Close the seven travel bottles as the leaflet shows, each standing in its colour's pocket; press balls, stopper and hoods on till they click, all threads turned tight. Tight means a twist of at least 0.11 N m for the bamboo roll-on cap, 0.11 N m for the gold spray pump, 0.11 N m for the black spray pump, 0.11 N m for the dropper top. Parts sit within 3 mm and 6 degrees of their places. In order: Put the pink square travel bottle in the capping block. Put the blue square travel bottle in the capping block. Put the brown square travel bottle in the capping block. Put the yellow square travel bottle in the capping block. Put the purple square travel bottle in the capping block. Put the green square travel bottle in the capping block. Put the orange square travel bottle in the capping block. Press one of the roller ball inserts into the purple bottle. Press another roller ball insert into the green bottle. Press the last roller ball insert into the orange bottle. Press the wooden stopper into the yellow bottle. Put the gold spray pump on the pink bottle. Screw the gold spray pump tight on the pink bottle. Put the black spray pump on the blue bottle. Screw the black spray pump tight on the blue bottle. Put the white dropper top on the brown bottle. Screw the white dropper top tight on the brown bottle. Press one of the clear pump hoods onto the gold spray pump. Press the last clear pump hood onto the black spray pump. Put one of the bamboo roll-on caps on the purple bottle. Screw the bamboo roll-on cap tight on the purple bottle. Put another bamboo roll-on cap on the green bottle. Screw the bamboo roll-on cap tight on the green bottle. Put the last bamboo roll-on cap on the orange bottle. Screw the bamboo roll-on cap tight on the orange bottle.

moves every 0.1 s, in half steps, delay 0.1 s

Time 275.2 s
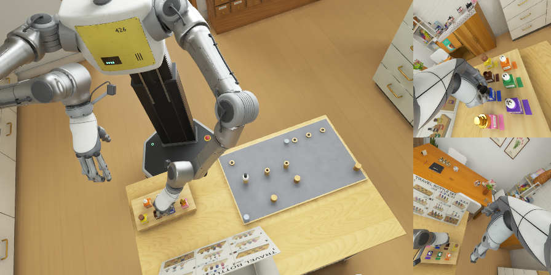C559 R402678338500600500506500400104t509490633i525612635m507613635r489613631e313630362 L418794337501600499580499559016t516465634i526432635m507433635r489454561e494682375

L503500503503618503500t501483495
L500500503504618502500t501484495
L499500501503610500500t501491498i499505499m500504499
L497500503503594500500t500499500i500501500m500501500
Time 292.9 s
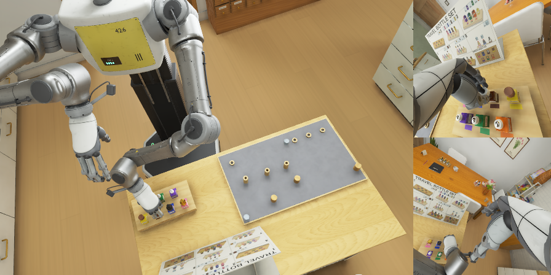C559 R402678338500600500506500400104t509490633i525612635m507613635r489613631e313631362 L404789331500600500429500570016t515468634i526436635m506435635r489453560e464704374

L500510503t498484495
L500510503t498484495
L500508503t498484495
L501508501t498484495
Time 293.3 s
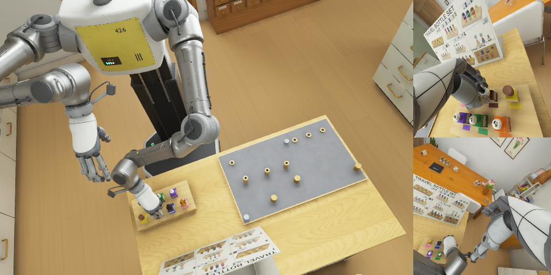C559 R402678338500600500506500400104t509490633i525612635m507613635r489613631e313631362 L404792332500600500429500570016t515468634i526436635m506435635r489453560e464705375

L501506501t498484495
Lt498484495
Lt498484495i499509497
Lt498484495
Lt498484495
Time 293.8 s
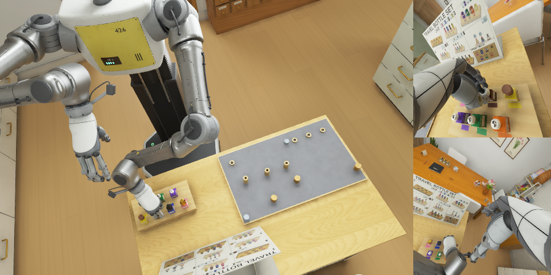C559 R402678338500600500506500400104t509490633i525612635m507613635r489613631e313631362 L404793331499600500429500570016t515468634i526437635m506435635r489453560e463706375

L501500501500516500500t498484495
L501500501500546500500t498484495e527474491
L501500501500576500500t498484495
L503502503500600500500t498484496e564448489
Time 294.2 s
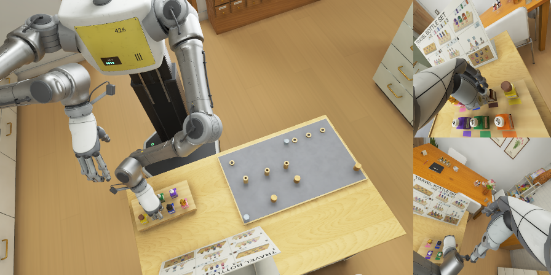C559 R402678338500600500506500400104t509490633i525612635m507613635r489613631e313631362 L404793331500600500445500583016t515468634i527437635m506435635r489453560e466704374

L503500503500614500500t498484496
L503500503500618500500t498484495e567442495
L503502503501620501500t498484495
L503502503501618501500t498484495e544452500
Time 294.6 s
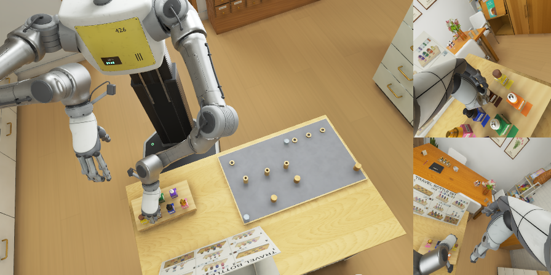C559 R402678338500600500506500400104t509490633i525612635m507613635r489613631e313631362 L404793331501600499521500598016t515468634i527437635m506435635r489453560e479693373

L503500503501618501500t498484495
L506500503501618501500t498484495
L504502502501618501500t498484495
L504502502501618501500t498484496
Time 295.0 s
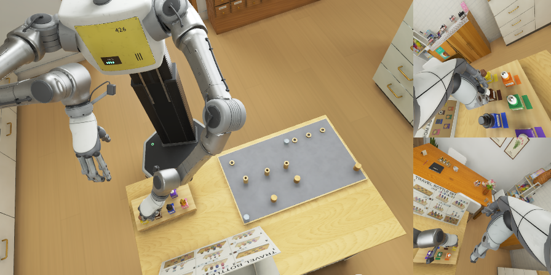C559 R402678338500600500505500400104t509490633i525612635m507613635r489613631e313630362 L404793332500600499587500550016t516468634i527437635m506435635r489453560e484685372

L503502503503618500500t498484496i497510497
L504502502503618500500t498484496
L503502500501608499500t499492498i499505498m500503499
L501502501501594499500t500501500i501501500m500501500
